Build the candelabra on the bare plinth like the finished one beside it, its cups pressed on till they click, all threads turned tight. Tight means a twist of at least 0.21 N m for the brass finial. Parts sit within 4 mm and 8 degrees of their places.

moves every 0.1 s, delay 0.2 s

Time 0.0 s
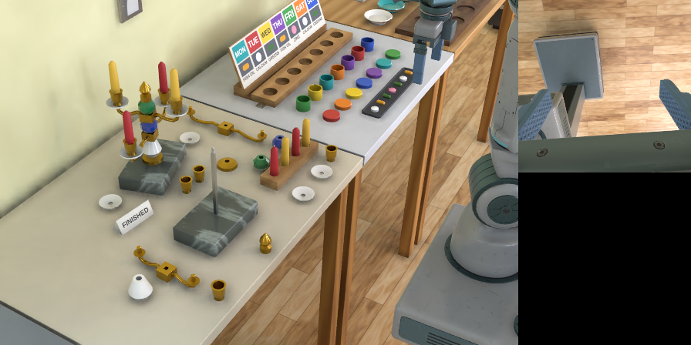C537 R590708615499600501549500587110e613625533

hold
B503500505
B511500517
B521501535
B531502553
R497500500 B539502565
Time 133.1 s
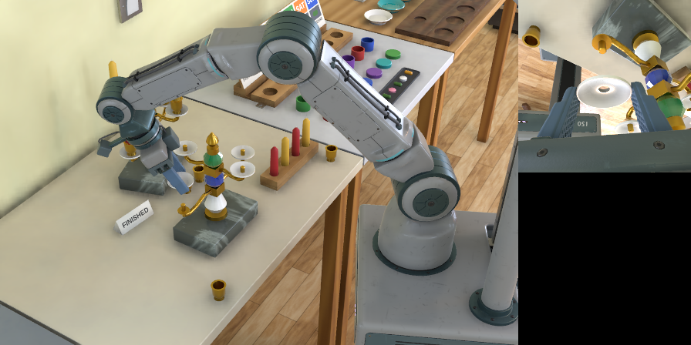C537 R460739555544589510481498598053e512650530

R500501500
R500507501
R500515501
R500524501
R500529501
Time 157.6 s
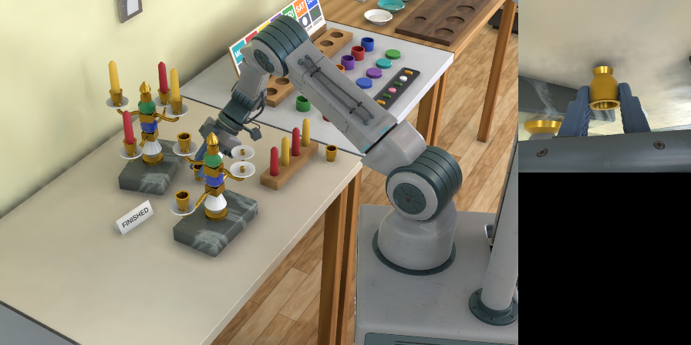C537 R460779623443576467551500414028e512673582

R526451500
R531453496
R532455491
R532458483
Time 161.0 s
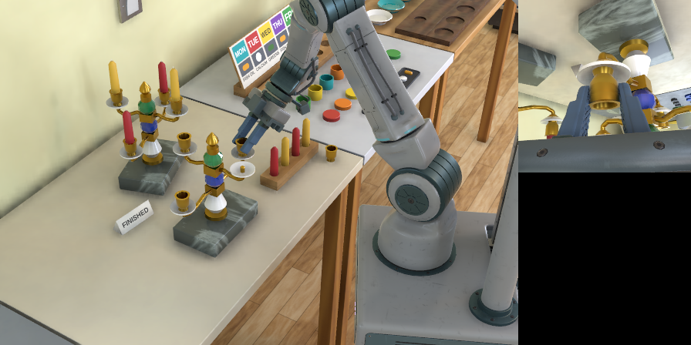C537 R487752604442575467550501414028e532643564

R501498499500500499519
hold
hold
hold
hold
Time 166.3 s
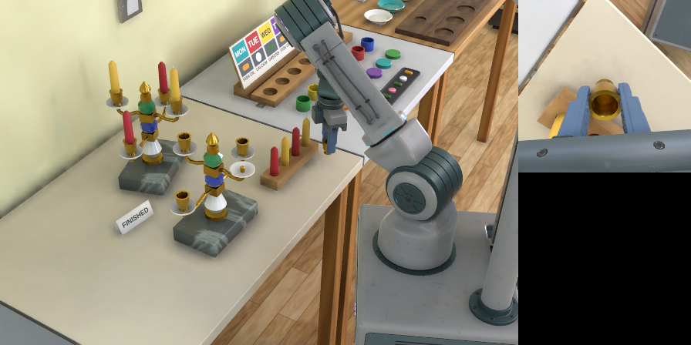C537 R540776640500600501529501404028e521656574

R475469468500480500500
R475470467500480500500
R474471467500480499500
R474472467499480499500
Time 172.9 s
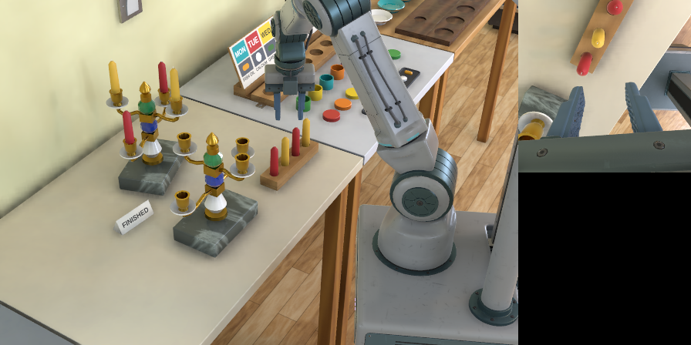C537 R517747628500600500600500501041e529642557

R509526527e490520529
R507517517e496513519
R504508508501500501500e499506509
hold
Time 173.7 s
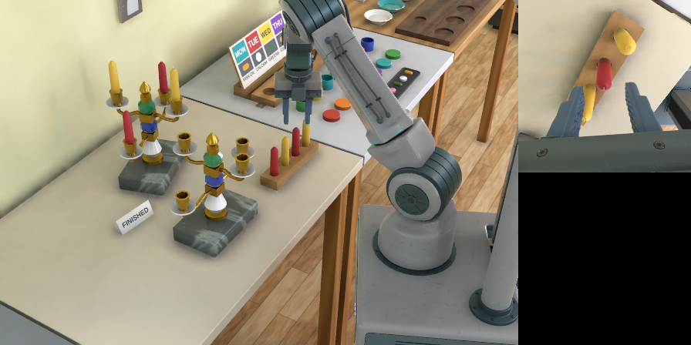C537 R521760643500600501600500501041e524651570

R500514500
R500526500
R500532501
R500527500
R500516500
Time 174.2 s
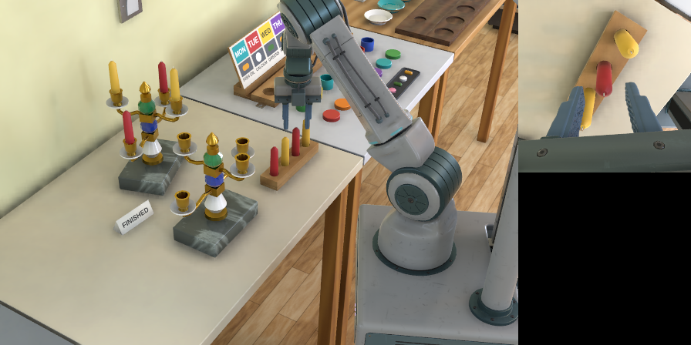C537 R521768643500600501600500501041e522655574

R500508500500500500500
R500506500
R500504500
hold
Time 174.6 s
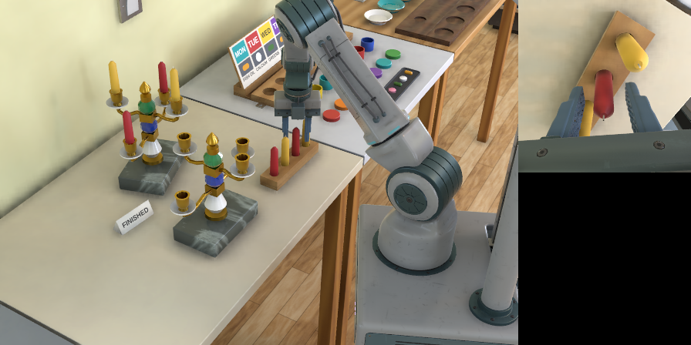C537 R521774643500600501600500501041e521658576

hold
R500499500500500500473
hold
hold
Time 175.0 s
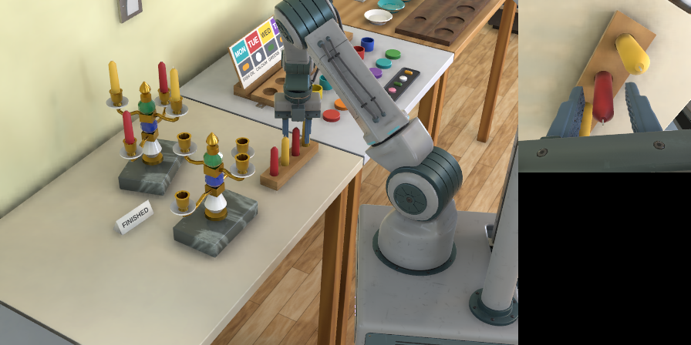C537 R522775643500600501600500501033e521658576

hold
hold
R500500500500500500495
hold
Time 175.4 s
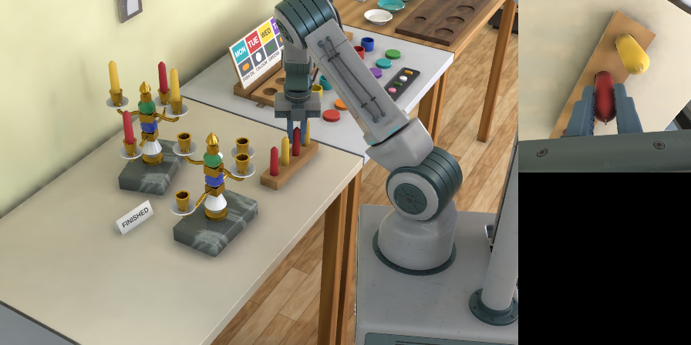C537 R522775643500600501600500501018e521658576

hold
R500493500
R499484500
R494475502
R486471504
R473469504
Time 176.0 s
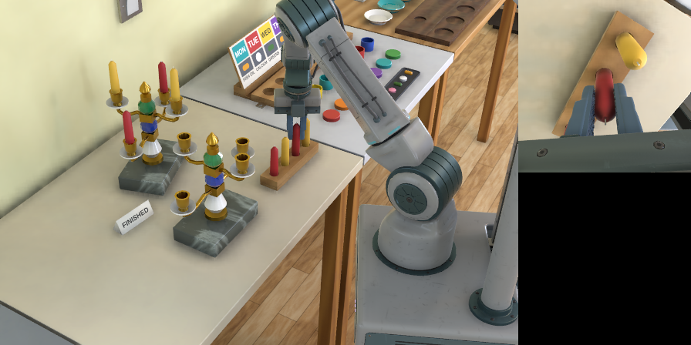C537 R521769643500600501600500501018e522655574

R462469501
R459467495
R461465487
R467463479e497489472
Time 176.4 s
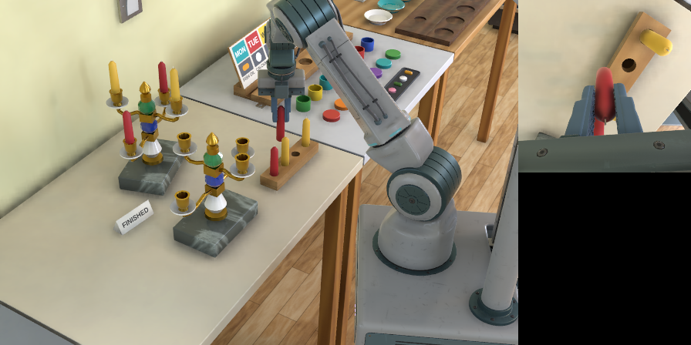C537 R505754643500600501600500501018e520653568

R471463473
R476464467
R481465463
R486467459
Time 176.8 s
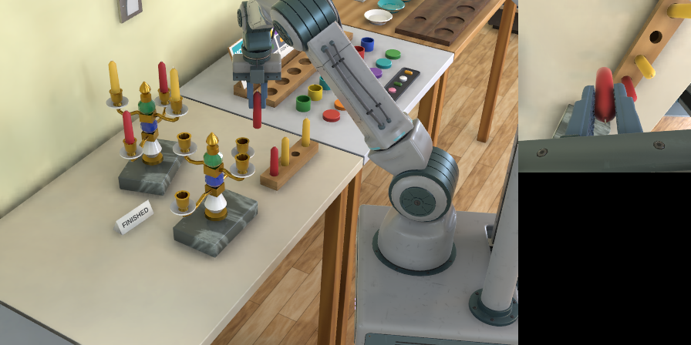C537 R494739631500600501600500501018e520647556

R488469457
R491476454499500499500
R494483455
R497494464
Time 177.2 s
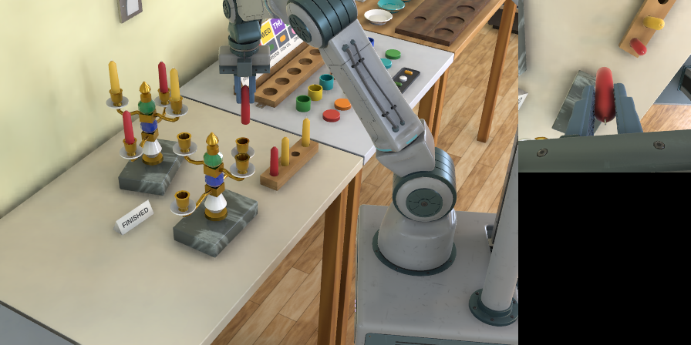C537 R489728613500600500600500501018e528639542

R498502477
R499505490
hold
hold
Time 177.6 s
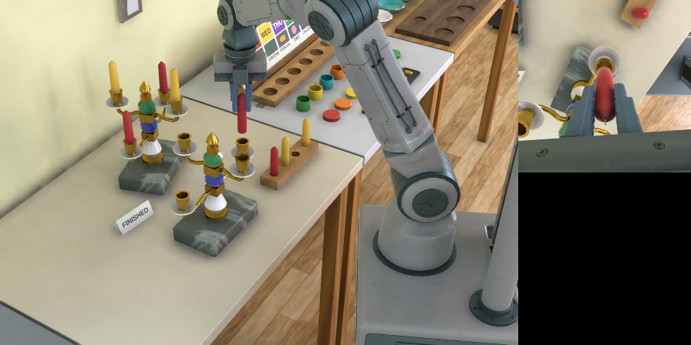C537 R488728605500600500600500501018e533635536

hold
hold
R500506501
R501511501501500500500
R501514501
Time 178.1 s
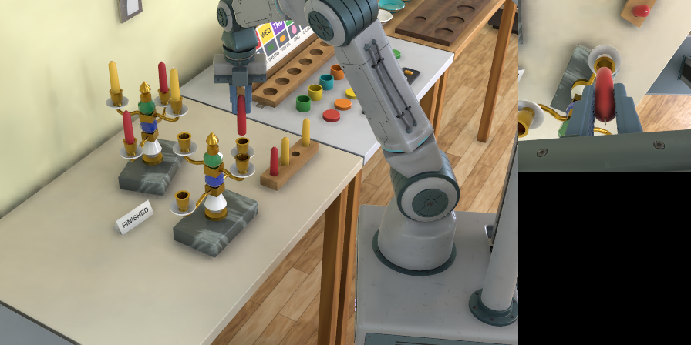C537 R488729605500600500600500501018e533636537

R500513500
R500514500
R499514499
R500512500
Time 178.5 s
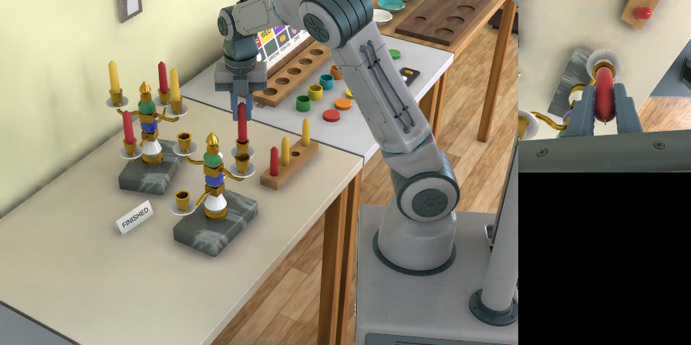C537 R489734605500600501600500501018e530637537

R500510500
hold
R500502500
hold
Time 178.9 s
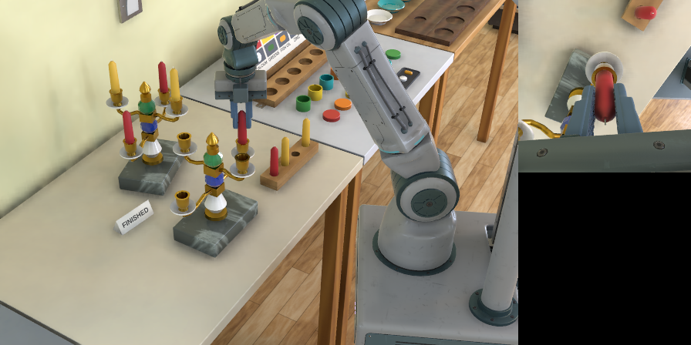C537 R489739605500600501600500501018e528638538

hold
R500500500500500500517
hold
hold
hold
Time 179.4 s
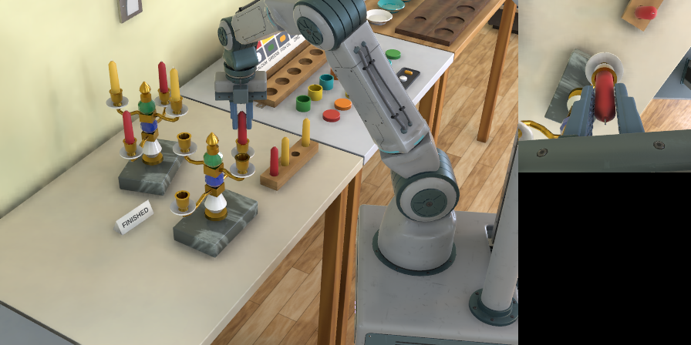C537 R489739605500600501600500501035e529638538

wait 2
R500493500
R500487501e502498497
R500490506
R501501512
R506516522
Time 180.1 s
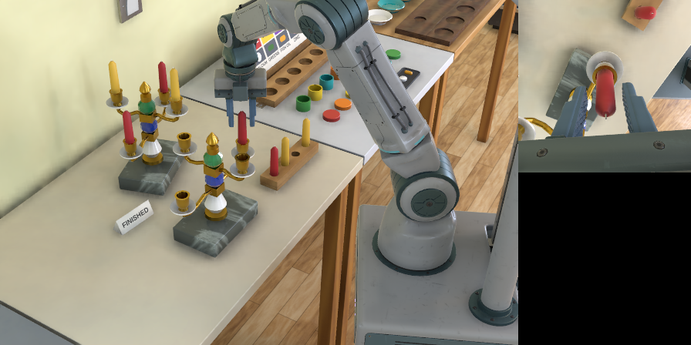C537 R489735606500600501600500501035e529638537

R514526529500500500506
R526530531
R533530528500500501500
R535532520
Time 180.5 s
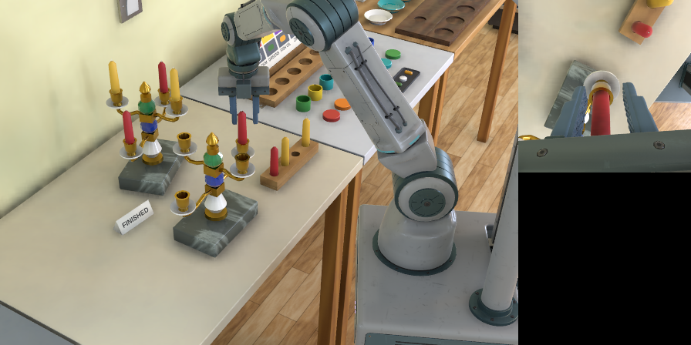C537 R492742615500600501600500501041e524642545

R531535512
R521531505500500500500
R511522501
R505511500
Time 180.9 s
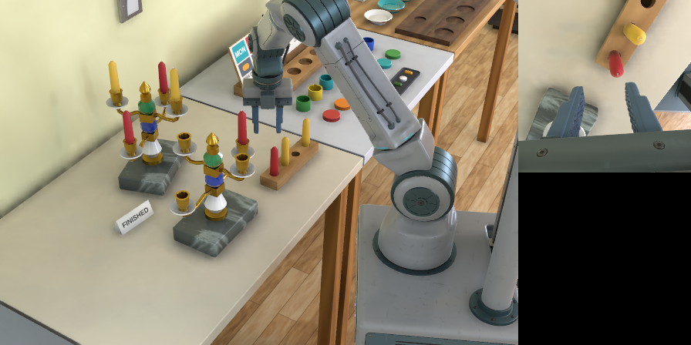C537 R506757622500600500600500501041e523645554

hold
hold
hold
R500506500
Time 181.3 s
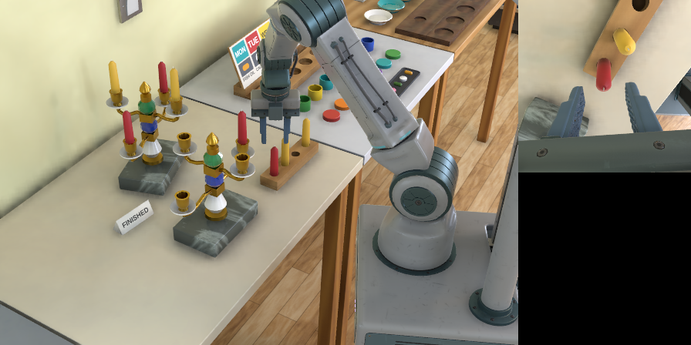C537 R508760622500600501600500501041e522646555

R500514500
R500525500
R499531500
R500526500
R500516500
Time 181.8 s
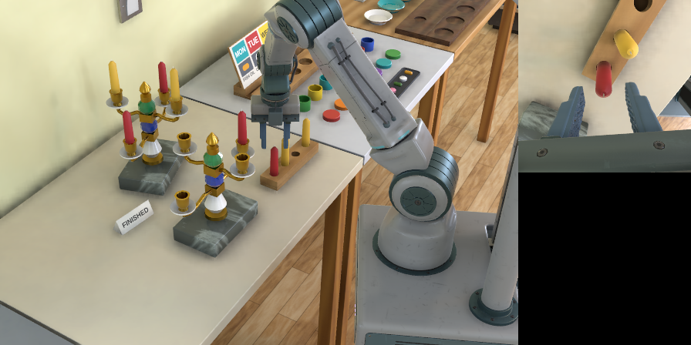C537 R507767622500600501600500501041e519649559

R500508500
R500506499
hold
R500501500
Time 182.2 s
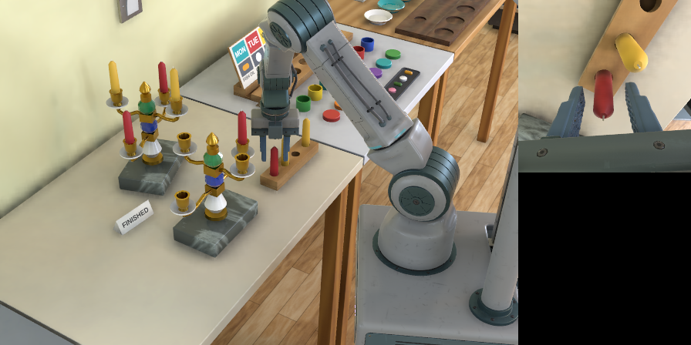C537 R507774622500600501600500501041e518652561

hold
R500500500500500500473
hold
hold
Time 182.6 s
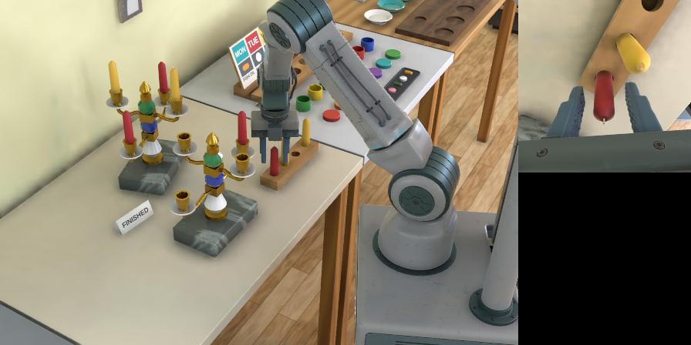C537 R507775622500600501600500501020e517652562

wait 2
R500500501500500500495
hold
R500500500
hold
